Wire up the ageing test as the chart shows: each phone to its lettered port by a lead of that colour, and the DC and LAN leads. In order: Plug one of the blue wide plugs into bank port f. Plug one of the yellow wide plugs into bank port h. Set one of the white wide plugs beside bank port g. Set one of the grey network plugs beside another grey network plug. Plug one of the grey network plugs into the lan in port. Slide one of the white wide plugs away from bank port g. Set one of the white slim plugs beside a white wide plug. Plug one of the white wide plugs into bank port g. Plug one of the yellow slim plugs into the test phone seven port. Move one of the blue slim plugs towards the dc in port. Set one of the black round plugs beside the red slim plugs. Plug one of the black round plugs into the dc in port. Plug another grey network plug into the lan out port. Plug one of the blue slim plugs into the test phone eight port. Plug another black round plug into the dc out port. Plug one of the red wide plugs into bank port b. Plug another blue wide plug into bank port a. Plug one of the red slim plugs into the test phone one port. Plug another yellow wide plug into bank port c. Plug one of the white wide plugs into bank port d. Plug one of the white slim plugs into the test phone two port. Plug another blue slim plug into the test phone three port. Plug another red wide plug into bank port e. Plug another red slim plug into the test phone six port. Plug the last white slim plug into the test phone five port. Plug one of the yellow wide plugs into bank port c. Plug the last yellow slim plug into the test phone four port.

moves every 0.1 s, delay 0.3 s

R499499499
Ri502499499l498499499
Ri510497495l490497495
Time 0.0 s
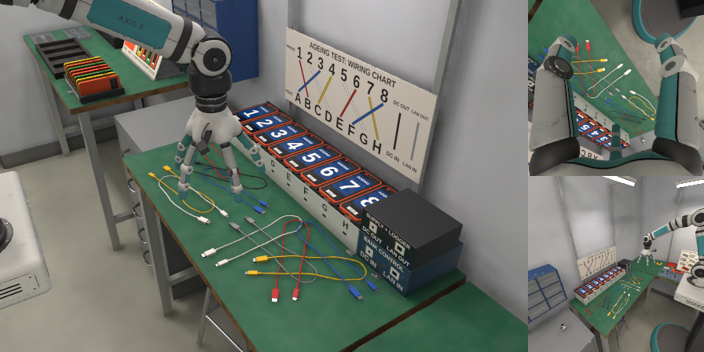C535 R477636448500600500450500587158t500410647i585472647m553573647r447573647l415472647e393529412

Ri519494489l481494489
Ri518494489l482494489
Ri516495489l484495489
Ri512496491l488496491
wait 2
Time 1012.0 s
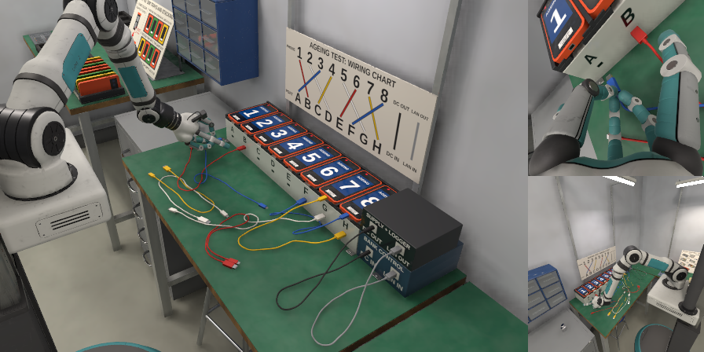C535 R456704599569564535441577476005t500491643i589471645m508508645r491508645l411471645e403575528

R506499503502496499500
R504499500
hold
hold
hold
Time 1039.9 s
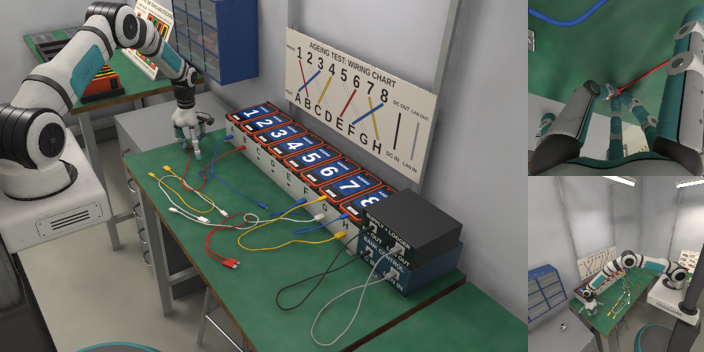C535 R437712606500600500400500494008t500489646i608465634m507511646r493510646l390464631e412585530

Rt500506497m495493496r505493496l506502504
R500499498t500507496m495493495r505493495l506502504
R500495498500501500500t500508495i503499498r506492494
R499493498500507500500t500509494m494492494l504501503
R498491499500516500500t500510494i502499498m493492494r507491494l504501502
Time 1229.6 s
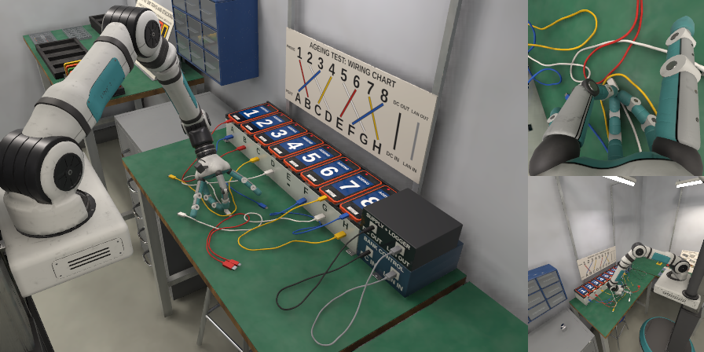C535 R472712519532576444462564566003t500491643i601467639m507506644r493506643l401468640e432580500

R500500499i496501502r503500500l504501502
Rt500501500i496501502l503501501
hold
Ri496501502m497500500
Ri496501502
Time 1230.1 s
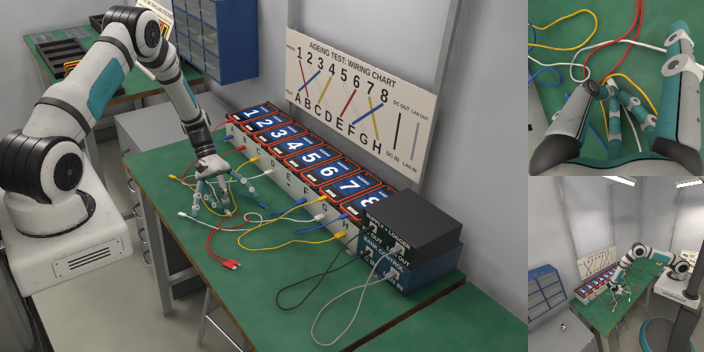C535 R472712519532576444462564567002t500492643i597468641m507506644r493506643l410471644e432580500

Rt500501499
Ri497501501m497499499
hold
Ri498501501
hold
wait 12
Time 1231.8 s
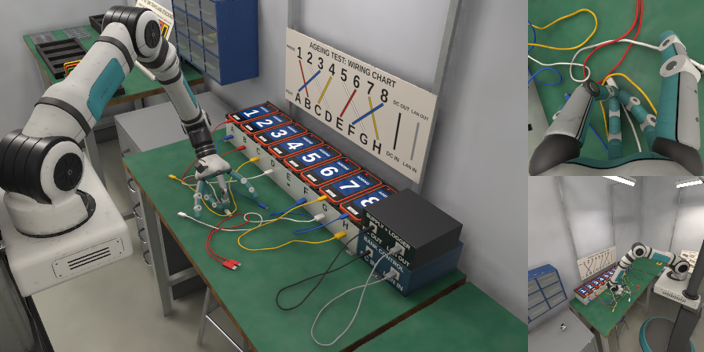C535 R472712519532577444462564567001t500492643i589471645m507505644r493505644l411471645e432580500

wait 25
R498499500
R497498503
R496497505
R496496506r503500499
R496491506
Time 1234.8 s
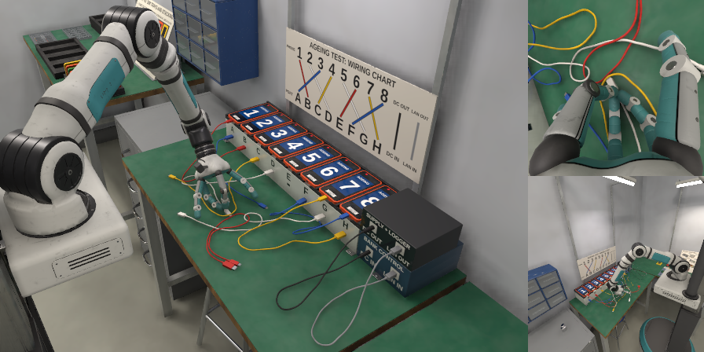C535 R471712520532576444462564567001t500492643i589471645m507505644r493505644l411471645e431580500

R497487505
R498487503
R498489501
R499493500
hold
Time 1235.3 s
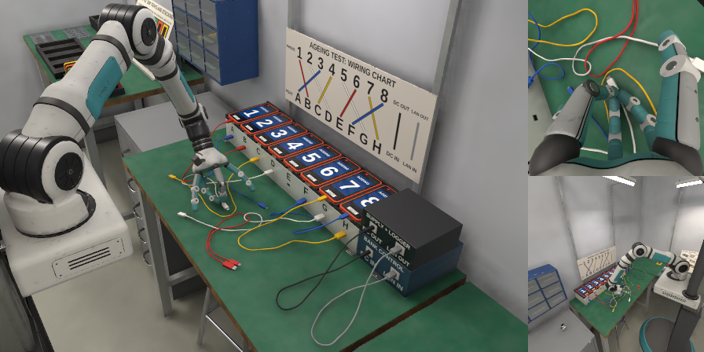C535 R470708523532577444462564567001t500492643i589471645m507505644r493506644l411471645e430579500

hold
hold
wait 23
R500504499
R500509499
R500511498
